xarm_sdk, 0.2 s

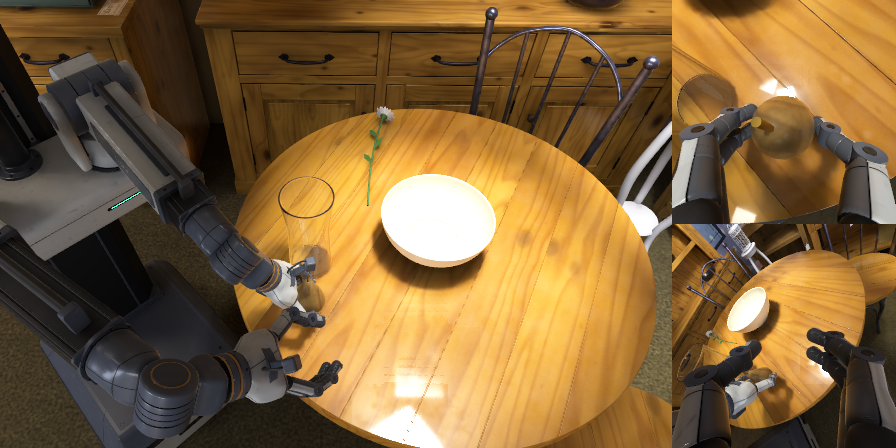R 696 164 1010, 13 85 -51, 78 -40 -48, 50, tips 0 -34 145, 12 33 146, -12 33 147. L 532 277 810, 17 47 -87, 87 -48 -9, 56, tips 0 37 145, 12 -36 147, -12 -37 147. Camera 944 -48 1692, -46 44 -77, 70 72 0
right.set_servo_cartesian([696.1, 164.3, 1010.2, -136.5, -45.7, 28.5])
right.set_gripper_position(336)
right.move_thumb(0.0, -33.9, 145.5)
right.move_index(11.5, 32.9, 146.4)
right.move_middle(-11.5, 33.1, 146.7)
left.set_servo_cartesian([531.6, 277.3, 810.5, -174.4, -29.3, 58.3])
left.set_gripper_position(379)
left.move_thumb(0.0, 36.7, 145.0)
left.move_index(11.5, -36.1, 146.5)
left.move_middle(-11.5, -37.1, 146.6)

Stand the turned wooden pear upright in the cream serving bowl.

right.set_servo_cartesian([696.0, 164.2, 1010.2, -136.5, -45.7, 28.5])
right.move_thumb(0.0, -33.5, 145.4)
right.move_index(11.5, 32.5, 146.3)
right.move_middle(-11.5, 32.7, 146.7)
left.set_servo_cartesian([551.0, 299.4, 843.6, -174.3, -29.3, 57.3])
left.set_gripper_position(280)
left.move_thumb(0.0, 7.0, 136.2)
left.move_index(11.5, -11.2, 140.5)
left.move_middle(-11.5, -11.2, 140.6)
